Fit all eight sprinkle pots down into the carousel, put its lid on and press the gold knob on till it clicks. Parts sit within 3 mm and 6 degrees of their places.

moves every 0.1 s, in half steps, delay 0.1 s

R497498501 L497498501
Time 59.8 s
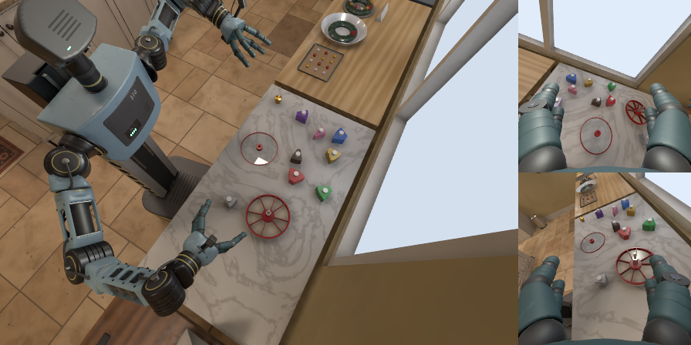C567 R477663284542553574572530438112t519434631i519566631m481566631r481434631e389670259 L501636416576540449461465415111t519566631i519434631m481434631r481566631e418644501

B500500497
B501502489
B502503478
B504505466
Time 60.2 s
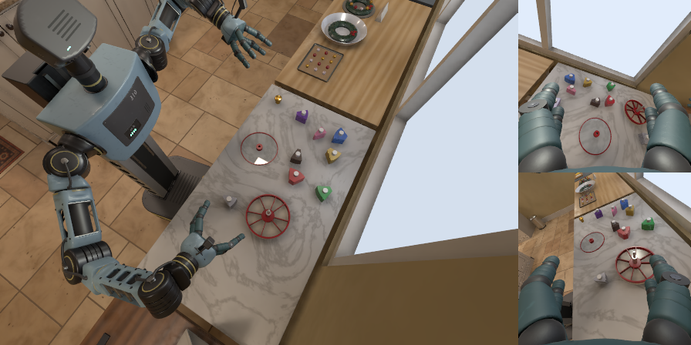C567 R475663281544553573570530436112t519434631i519566631m481566631r481434631e386670259 L503635413575540447459465416111t519566631i519434631m481434631r481566631e422644500

B505506455
B506508445
B507509436
B508510429
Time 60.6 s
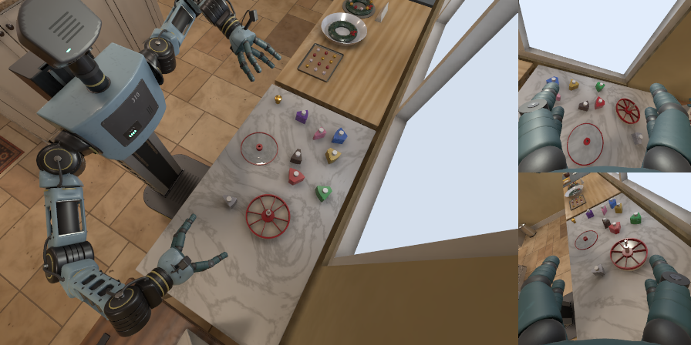C567 R464663271552553567562530427112t519434631i519566631m481566631r481434631e375670259 L508636398567540438449465422111t519566631i519434631m481434631r481566631e436644495

B508511424
B508512420
B509512417
B510512416
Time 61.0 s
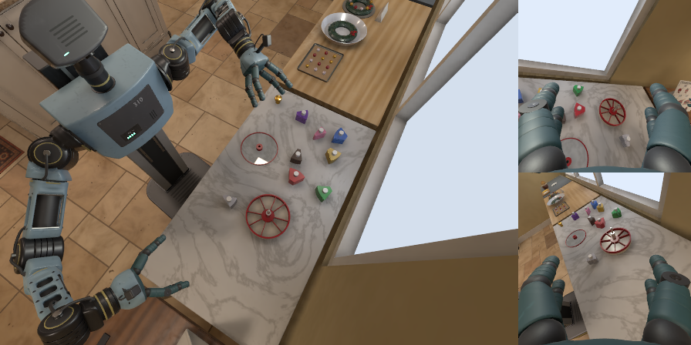C567 R442663256566553554545530416112t519434631i519566631m481566631r481434631e353670264 L513636370552540425433465435111t519566631i519434631m481434631r481566631e463644482

B509511417
B509511419
B508511424
B508510430
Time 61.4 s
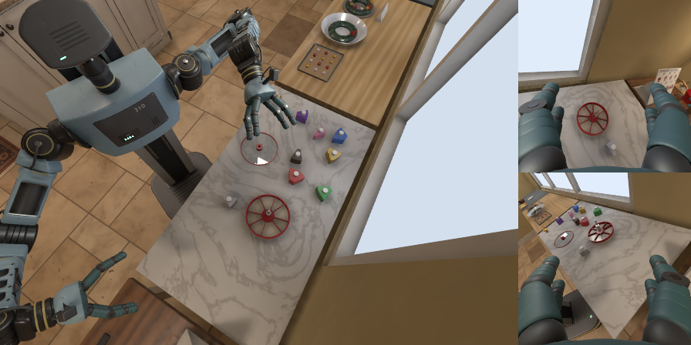C567 R412663245577553535521530407112t519434631i519566631m481566631r481434631e326670278 L510636337531540414418465454111t519566631i519434631m481434631r481566631e494644455

B507509437
B506508445
B504506455
B503505467
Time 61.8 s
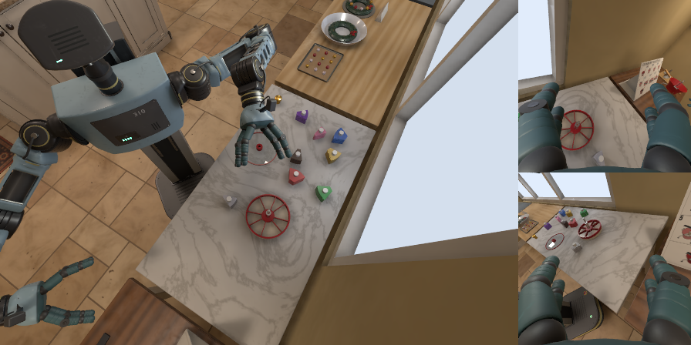C567 R395663242582553523507530405112t519434631i519566631m481566631r481434631e315670286 L505636319518540410412465467111t519566631i519434631m481434631r481566631e505644440

B502503478
B501502489
hold
R499500502 L499500502
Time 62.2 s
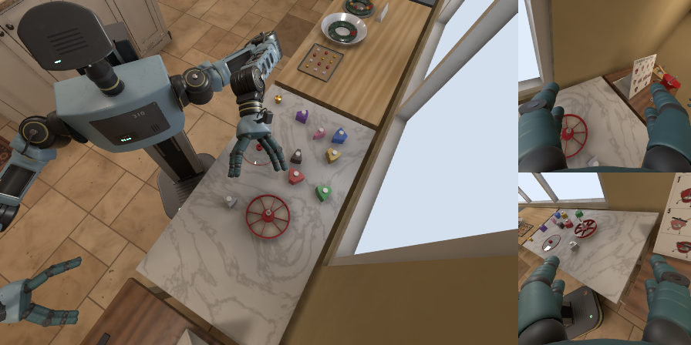C567 R388663242583553518502530405112t519434631i519566631m481566631r481434631e310670292 L502636312513540409411465472111t519566631i519434631m481434631r481566631e510644431

hold
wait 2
L489522504502508496500t500490500i500510500m500510500r500490500
L479548505505518494500t500488500i500512500m500512500r500488500
L468580506510532489500t500489500i500511500m500511500r500489500
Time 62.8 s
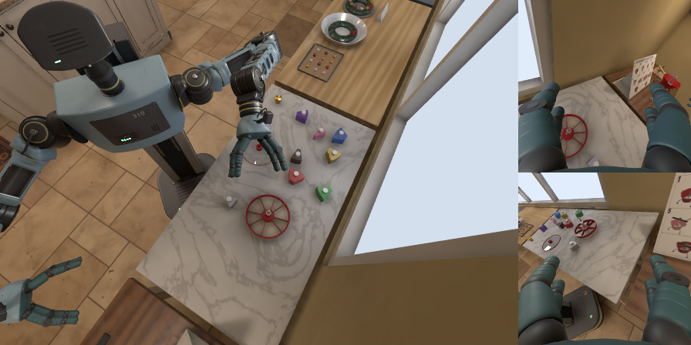C567 R388663242583553518502530405112t519434631i519566631m481566631r481434631e310670291 L502637313511540409410466474105t519560632i519439632m481439632r481561632e509644433

L461598507512542486500t500489500i500511500m500511500r500489500
L455614509513550482500t500489500i500511500m500511500r500489500
L453618508513556479500t500489500i500511500m500511500r500489500
L451620509513558478500t500489500i500511500m500511500r500489500
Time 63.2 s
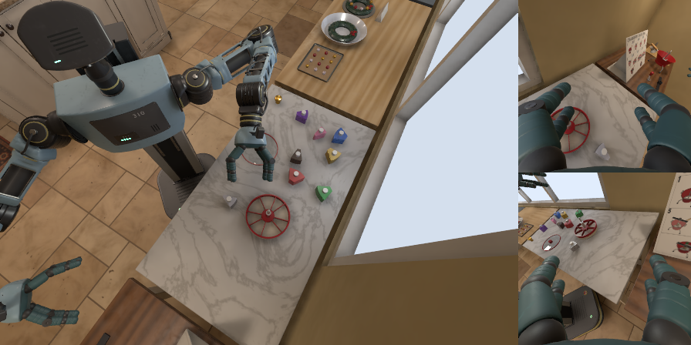C567 R388663242583553518502530405112t519434631i519566631m481566631r481434631e310670291 L496652313496545411404474491081t519548631i519451631m481451631r481549631e506643437

L451620509512562477500t500489500i500511500m500511500r500489500
L450622511510562476500t500489500i500511500m500511500r500489500
L450622511508562475500t500488500i500511500m500511500r500489500
L450622511505560476500t500490500i500512500m500512500r500488500
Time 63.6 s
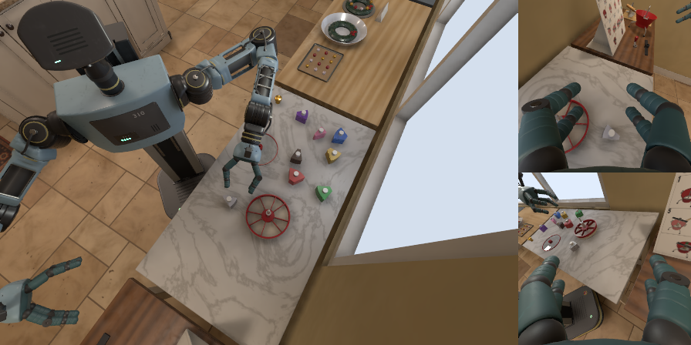C567 R388663242583553518502530405112t519434631i519566631m481566631r481434631e310670291 L486676315470554422405487528051t519532631i519465632m481465632r481535632e508646434

L449620513505556476500t500494500i500505500m500505500r500495500
L451620513504548479500t500497499i500506499m500506499r500494499
L455618513504538484500t500496499i500506499m500506499r500494499
L465610512503524490500t500491497i500513496m500513496r500487496
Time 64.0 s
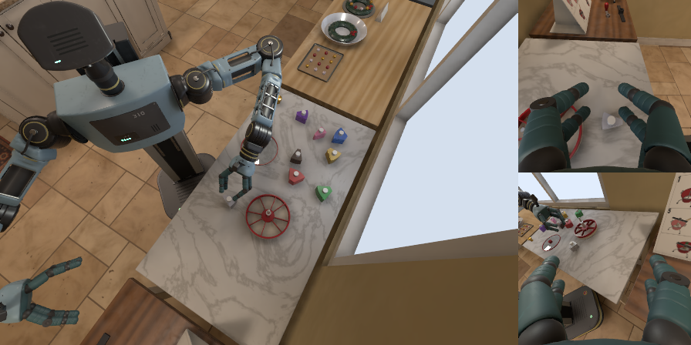C567 R388663242583553518502530405112t519434631i519566631m481566631r481434631e310670291 L478694316455560434416497554035t519524631i519472631m481472631r481528631e512648428

L478594509t500497499i500504499m500504499r500496499
L487560507t500503501i500499501m500499501r500501501
L496528504
Li500497501m500497501r500503501
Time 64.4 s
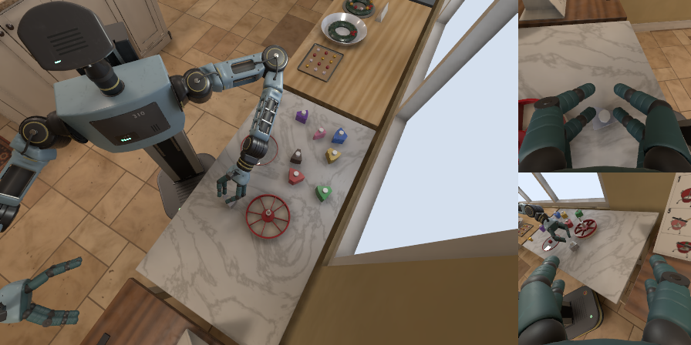C567 R388663242583553518502530405112t519434631i519566631m481566631r481434631e310670291 L473712318451563440422500563026t519522630i519479630m481479630r481521630e515652422

hold
hold
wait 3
L499496502
hold
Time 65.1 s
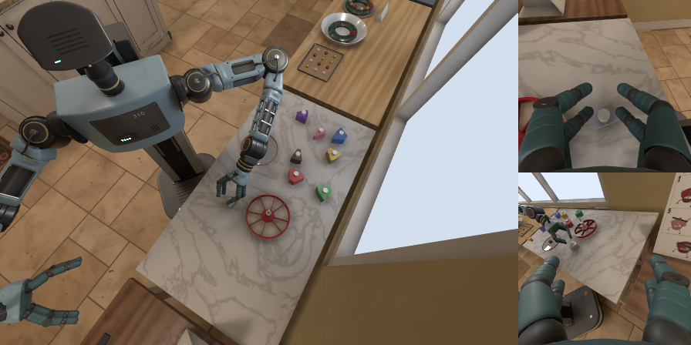C567 R388663242583553518502530405112t519434631i519566631m481566631r481434631e310670291 L473712318451563440422500563030t519523631i519477631m481477631r481523631e515652422

L499498502
hold
hold
L499514502
L502526501t500495500i500505500m500505500r500495500
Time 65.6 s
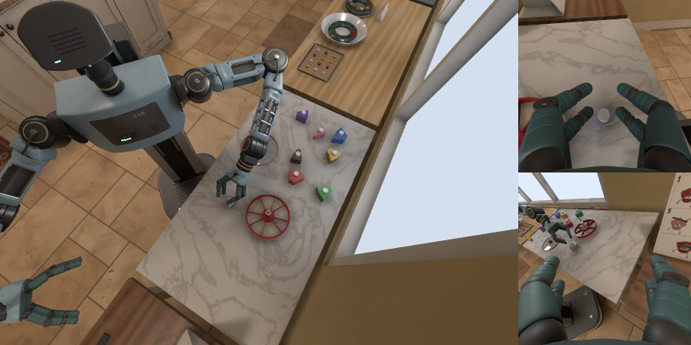C567 R388663242583553518502530405112t519434631i519566631m481566631r481434631e310670291 L473712318451563440422500562030t519523631i519477631m481477631r481523631e515652422

L502536501
L502536501t500495500
L499530502t500495500i500505500m500505500r500495500
L499520502t500495500i500505500m500505500r500495500
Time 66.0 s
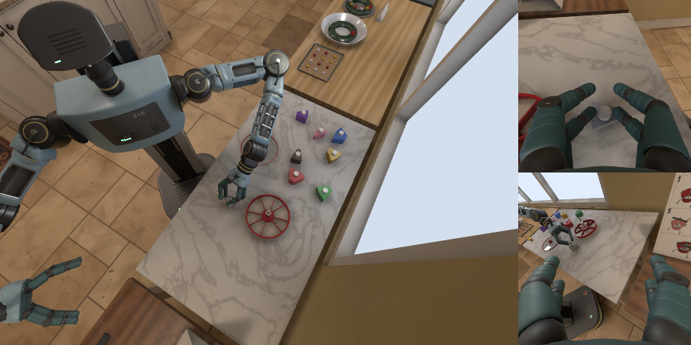C567 R388663242583553518502530405112t519434631i519566631m481566631r481434631e310670291 L473718317451563440422500563019t519517631i519482631m481482631r481518631e516654419

L499512502t500499500i500502500m500502500r500498500
Lt500497499i500505498m500506498r500494498
Lt500494497i500510496m500512495r500488495
Lt500491496i500513494m500516493r500484493
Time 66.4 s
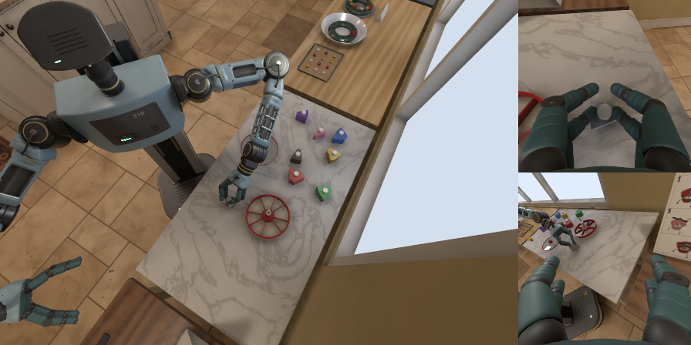C567 R388663242583553518502530405112t519434631i519566631m481566631r481434631e310670291 L473720317451563440422500562008t519513630i519488629m481484631r481516631e516654419

Lt500494497m500515494r500485494
L499498502i500505498
L499492502t500501501i500499501m500510496r500490496
L501486503497504501500t500506502i500492503m500503499r500497499
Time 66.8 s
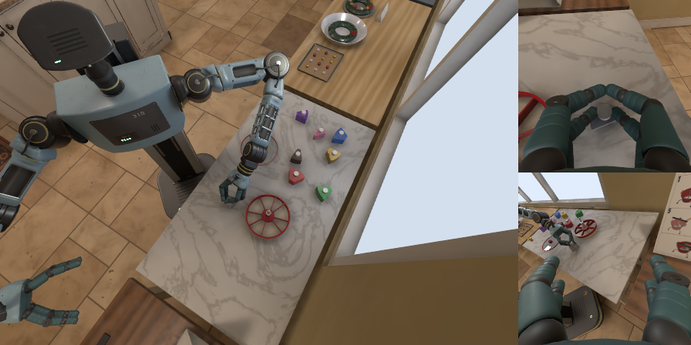C567 R388663242583553518502530405112t519434631i519566631m481566631r481434631e310670291 L473720317451563440422500562000t519508628i519494627m481484631r481516631e516654419

L501486503500526500500t500506502i500492503
L501490503500550500500t500501500i500499500m500509497r500491497
L497492501500570500500t500494498i500508497m500515494r500485494
L498494499497578501500i500509496
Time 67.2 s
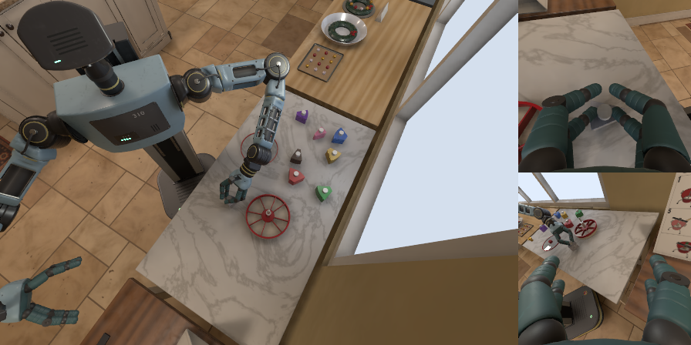C567 R388663242583553518502530405112t519434631i519566631m481566631r481434631e310670291 L473718318439563452438500579003t519511629i519491628m481484631r481516631e517656415

L498496499497580501500e514530413
L499498502500574500500
L499504502500552500500t500504501i500494502m500505498r500494498
L498512504501528498500t500506502i500491503m500502499r500497499
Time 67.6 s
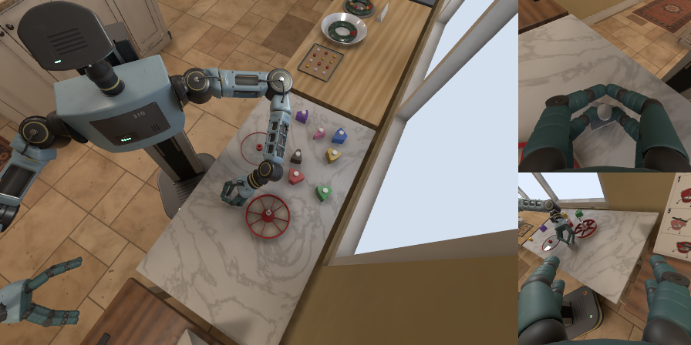C567 R388663242583553518502530405112t519434631i519566631m481566631r481434631e310670292 L473718318424562482477500597000t519509628i519494627m481484630r481516630e519661402

L498514504t500508502i500490503m500500499r500500499
L498510504t500509502i500489503m500497500r500504500
Lt500510501i500489502m500494500r500506500
Lt500507501m500494501r500506501
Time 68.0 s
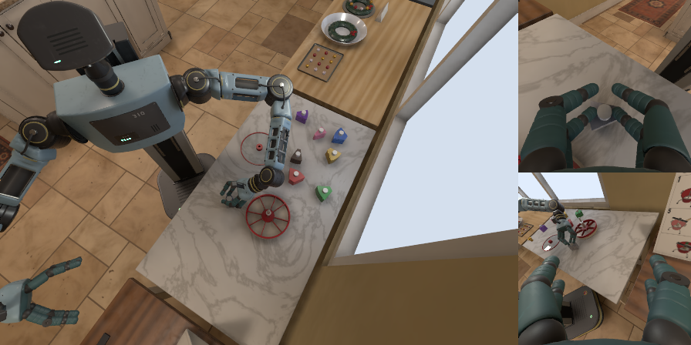C567 R388663242583553518502530405112t519434631i519566631m481566631r481434631e310670292 L472720319424563485481500598021t519520631i519482630m481480630r481520630e519662400

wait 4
L499500502
hold
hold
L499484502
L499466502r500502500
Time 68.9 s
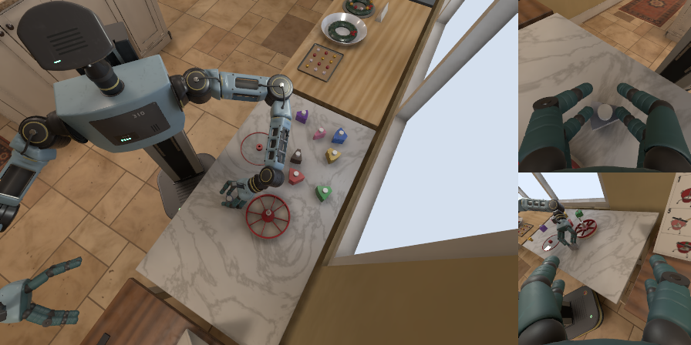C567 R388663242583553518502530405112t519434631i519566631m481566631r481434631e310670292 L472720319424563485481500598030t519523631i519477631m481476631r481523631e519662400

L499444502r500501500
L498438504
L499462502r500499500
L499494502
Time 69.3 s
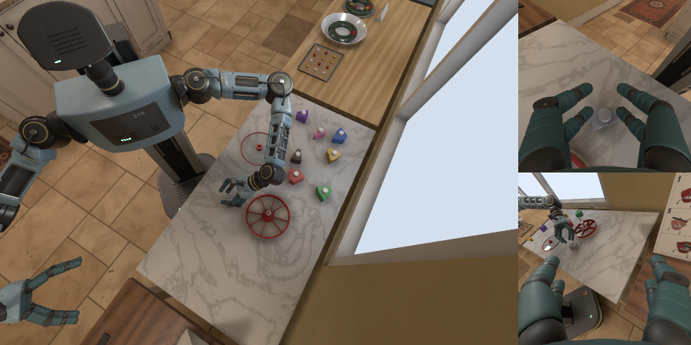C567 R388663242583553518502530405112t519434631i519566631m481566631r481434631e310670292 L472713319424563485480500598030t519523631i519477631m481476631r481524631e520660402

L499512502
hold
hold
hold
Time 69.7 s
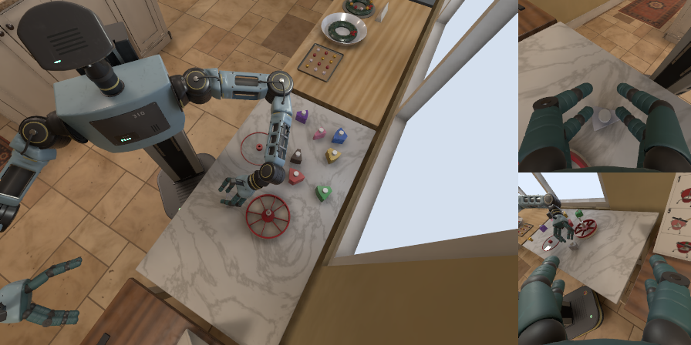C567 R388663242583553518502530405112t519434631i519566631m481566631r481434631e310670292 L472712319424563485481500598030t519523631i519477631m481476631r481523631e520660402

hold
L499512502
L500524500t500495500i500504500m500505500r500495500
L499534502499500502500
L499534502t500495500i500504500m500505500r500495500
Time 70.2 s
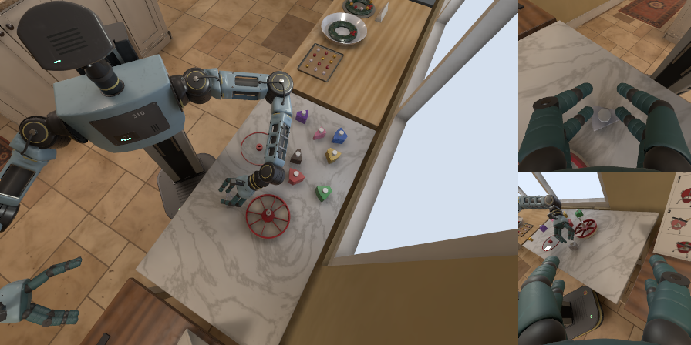C567 R388663242583553518502530405112t519434631i519566631m481566631r481434631e310670292 L472715319424563485481500598026t519521631i519479631m481478631r481521631e519661401

L499528502t500495500i500504500m500505500r500495500
L499520502t500496500i500504500m500505500r500495500
Lt500497500i500504500m500504500
Lt500498499i500502499m500504498r500496498
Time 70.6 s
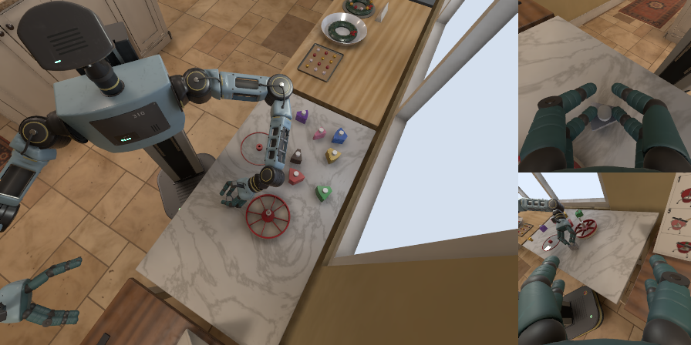C567 R388663242583553518502530405112t519434631i519566631m481566631r481434631e310670292 L472719319423562485481500598016t519516631i519483631m481483631r481517631e519662400

Lt500496498i500506498m500509497r500491497
Lt500492496i500511495m500515494r500486494
Lt500492497i500512495m500516493r500484493
L501496503m500516493r500484493
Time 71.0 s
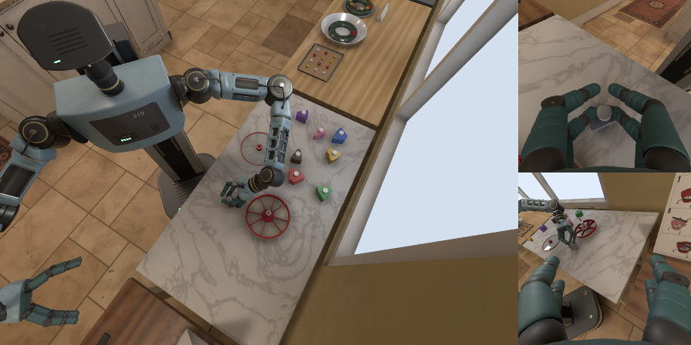C567 R388663242583553518502530405112t519434631i519566631m481566631r481434631e310670292 L472720319423562485481500598001t519509628i519491628m481484631r481516631e519662400

L501478503500498500500t500498499
L502452501500494500500t500504502i500495503m500507498r500493498
L505420498500486500500t500506502i500492503m500504499r500496499
L509396496500480500500
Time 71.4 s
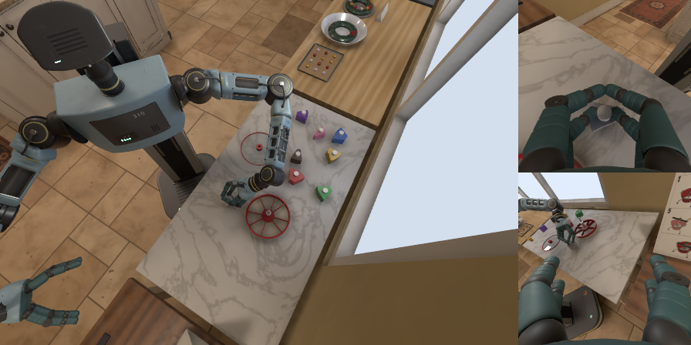C567 R388663242583553518502530405112t519434631i519566631m481566631r481434631e310670292 L473715318424562483479500598001t519509629i519492628m481484631r481516631e519660403

L523382489500472500500t500504502i500495503m500503500r500497500
L538380483500468500500i500498502
L562392470500464500500m500504499
L582410461499464502500m500505499r500495499
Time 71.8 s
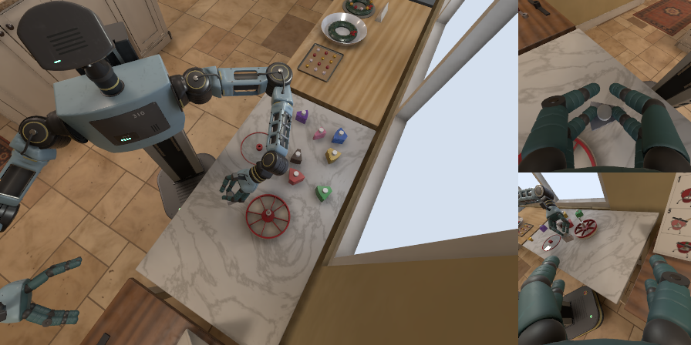C567 R388663242583553518502530405112t519434631i519566631m481566631r481434631e310670292 L477696316428563471463500593012t519514631i519486631m481483632r481517632e519655409

L600438452499462502500m500506499
L612460446499462502500r500494499
L617478445500462500500m500507498r500494498
L618486443500462500500r500493498
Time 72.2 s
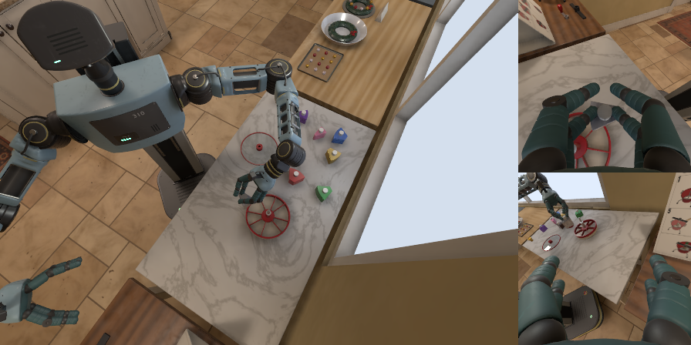C567 R388663242583553518502530405112t519434631i519566631m481566631r481434631e310670292 L495685307436562456443500582012t519514631i519486631m481483632r481517632e519654407

L618494443501464498500e506500461
L614500445498466499500m500508497r500492497
L600514452499470497500
L579526463499476497500r500491497
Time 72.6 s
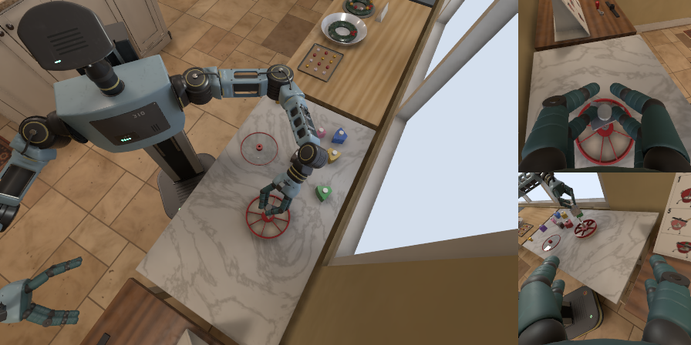C567 R388663242583553518502530405112t519434631i519566631m481566631r481434631e310670292 L513684299444562445430499571012t519514631i519486631m481484632r481517632e520654402

L547526479501484498500m500509497
L521516490r500490497
Lr500490496
Lm500510496r500489496
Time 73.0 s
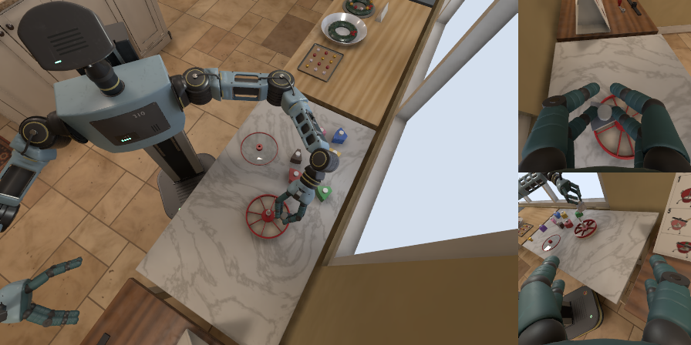C567 R388663242583553518502530405112t519434631i519566631m481566631r481434631e310670292 L524688294451563440422499563012t519514631i519486631m481484632r481516632e520655398

hold
Lm500511496r500489496
Lm500511496
L499514502r500488495
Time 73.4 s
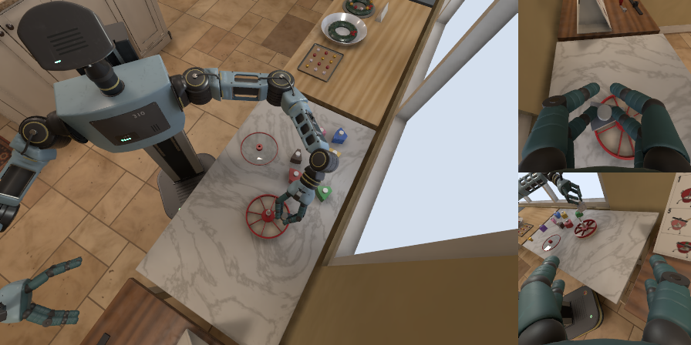C567 R388663242583553518502530405112t519434631i519566631m481566631r481434631e310670292 L524688294451563439422500563012t519514631i519486631m481484632r481516632e520655398

L499538502m500512495
L498566504501502498500
L498586504501504498500m500513495r500487495
L499590502501504498500
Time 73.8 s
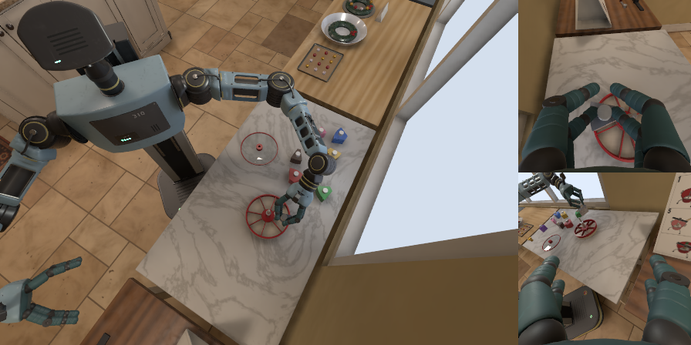C567 R388663242583553518502530405112t519434631i519566631m481566631r481434631e310670292 L524697294451563440423500563012t519514631i519486631m481484631r481516632e520658397

L501582503501504498500m500513495
L499558502r500486495
L498532504m500514495r500486494
Lr500485494
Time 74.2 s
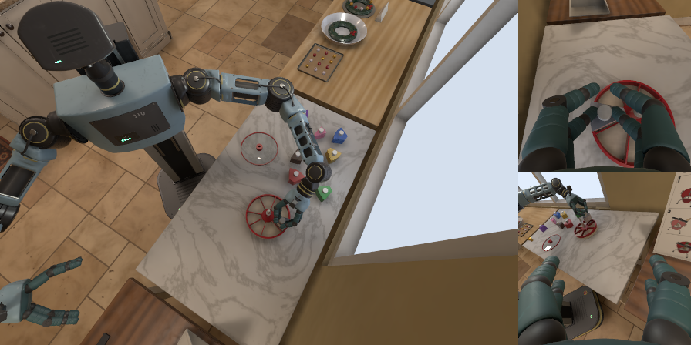C567 R388663242583553518502530405112t519434631i519566631m481566631r481434631e310670292 L524709294450564441424500565012t519514631i519486631m481484631r481516631e520661395

Lm500515495
Lm500515494
L499498502r500485494
L499502502503500499500m500516494r500484494
L499510502504498500500
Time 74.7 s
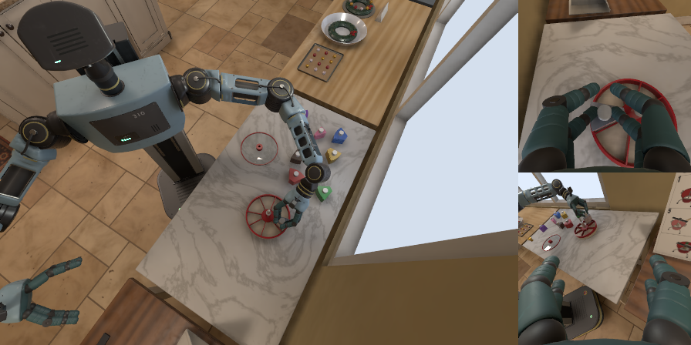C567 R388663242583553518502530405112t519434631i519566631m481566631r481434631e310670292 L524709294450564441424500565012t519514631i519486631m481484632r481516631e520661395

L499516502
L499520502m500517493r500483493
L499520502
L497520501
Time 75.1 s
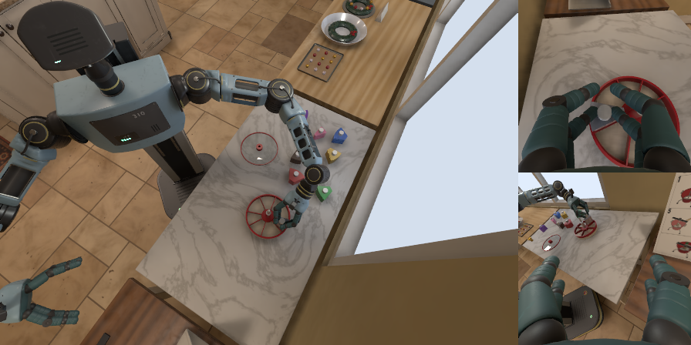C567 R388663242583553518502530405112t519434631i519566631m481566631r481434631e310670292 L524712294451565442423499564012t519514631i519486631m481484631r481516631e519662394

L497518501t500509500i500490500m500507495r500493495
L497512501m500506495r500494495
L499506502i500492500m500505495r500495495
Lm500503497r500496497
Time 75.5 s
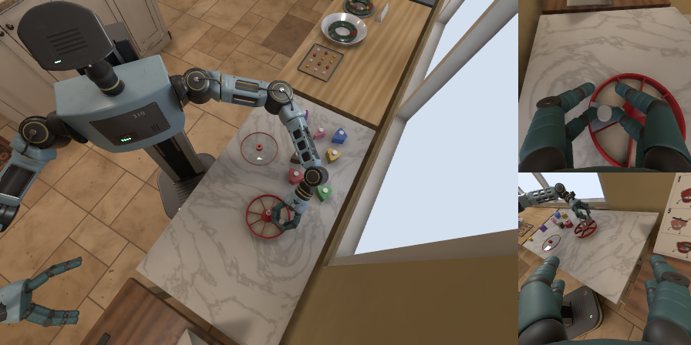C567 R388663242583553518502530405112t519434631i519566631m481566631r481434631e310670292 L524715294450565442423499564027t519522631i519478631m481484630r481516630e519663394

Lm500502498r500498498
Lm500501499r500499499
Lm500501500r500500499
Lm500499501r500501501
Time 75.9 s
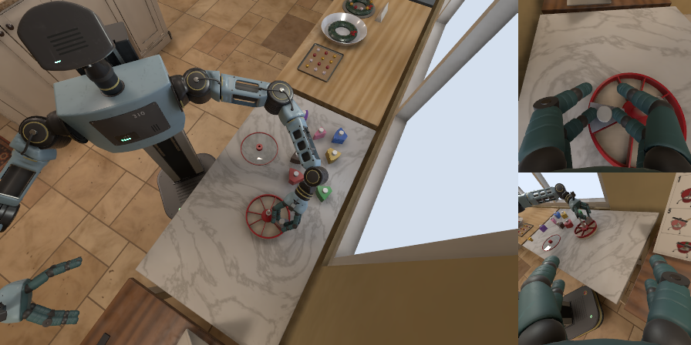C567 R388663242583553518502530405112t519434631i519566631m481566631r481434631e310670292 L524715294451565442423499564030t519523631i519476631m481483628r481517628e519663394

Lm500498501r500502501
Lm500497501r500503501
Lm500496502r500504502
Lm500496502r500504502
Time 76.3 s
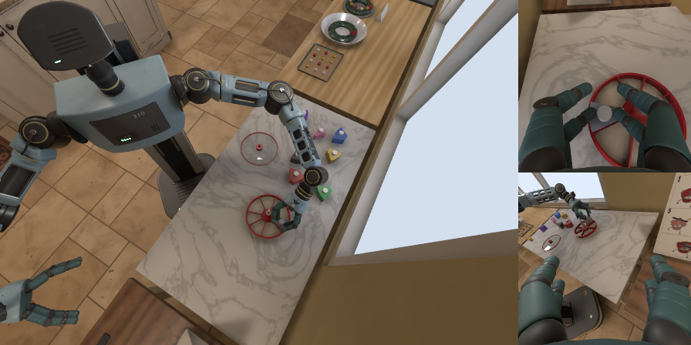C567 R388663242583553518502530405112t519434631i519566631m481566631r481434631e310670292 L524715294451565442423499564030t519523631i519476631m481480630r481520629e519663394

Lm500497501
L499488502500496500500
L503466504500488500500r500501500
L511450510501472498500m500499500
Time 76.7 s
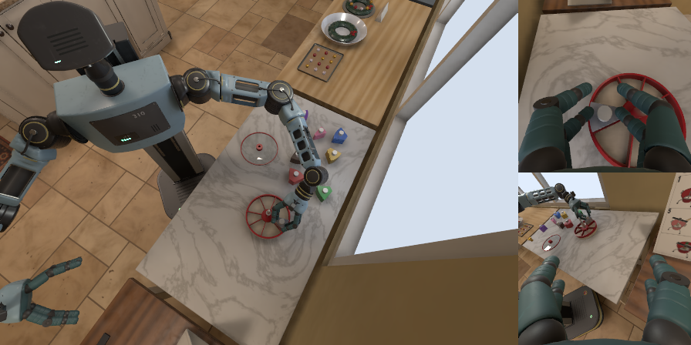C567 R388663242583553518502530405112t519434631i519566631m481566631r481434631e310670292 L524714294452565441422499562030t519523631i519476631m481477631r481523631e519662395

L524448519501450498500
L537460530501432498500
L546472534500424500500
L547482535500422500500
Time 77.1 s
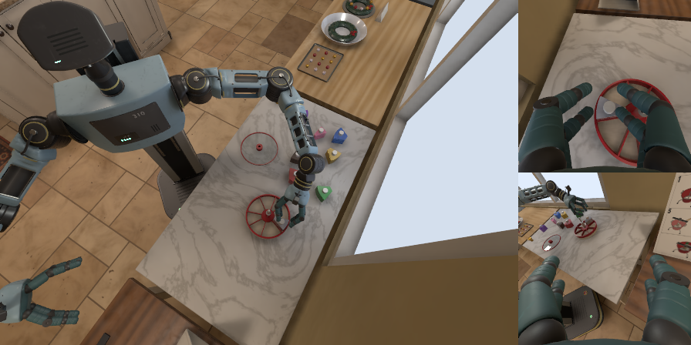C567 R388663242583553518502530405112t519434631i519566631m481566631r481434631e310670292 L530707297475566429405499532030t519523631i519476631m481477631r481523631e519657408

L546488534500420500500
L544492533500420500500
L542494532500420500500
L542496532500420500500
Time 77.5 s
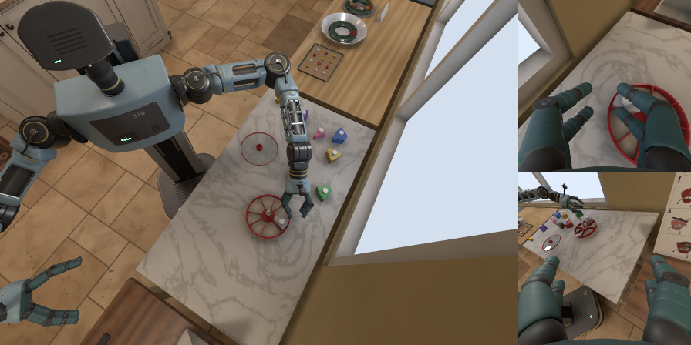C567 R388663242583553518502530405112t519434631i519566631m481566631r481434631e310670292 L538705302506567426400499492030t519523631i519476631m481476631r481523631e517654416

L545496531500420500500
L546496530501418498500
L547496530501418498500
L546496530501418498500
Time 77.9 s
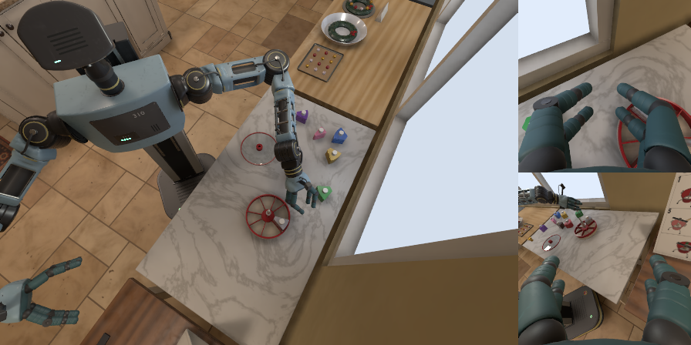C567 R388663242583553518502530405112t519434631i519566631m481566631r481434631e310670292 L546705308538567436415499448030t519523631i519476631m481476631r481523631e516653418

L547496532501418498500
L541498530501424498500
L530498524501442498500
L521498515501458498500
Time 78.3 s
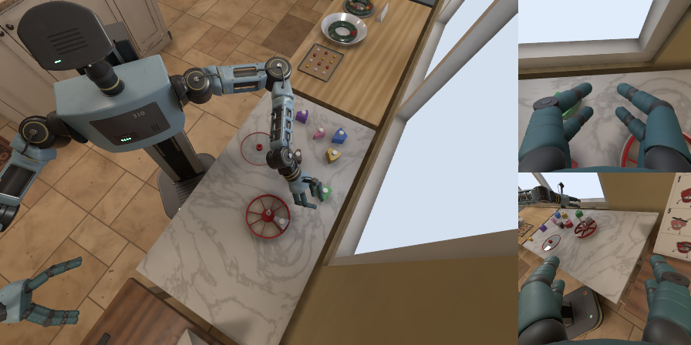C567 R388663242583553518502530405112t519434631i519566631m481566631r481434631e310670292 L554705313562567460446499416030t519523631i519476631m481476631r481523631e518655412

L516498513500468500500e501530471
L514500512502470501500e499550475
L515502514502470501500e496558476
L522502518502460501500e490578466
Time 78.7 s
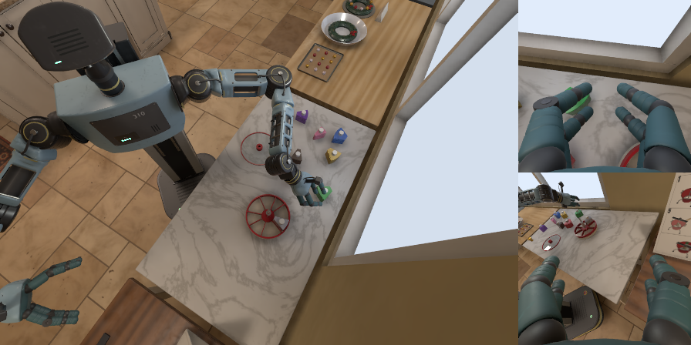C567 R388663242583553518502530405112t519434631i519566631m481566631r481434631e310670291 L557704315569567473463500407030t519523631i519476631m481476631r481523631e519659407

L532500525500444500500e482596446
L541504534500430500500e472610426
L546506538500420500500e462604410
L547510539500418500500e457588398
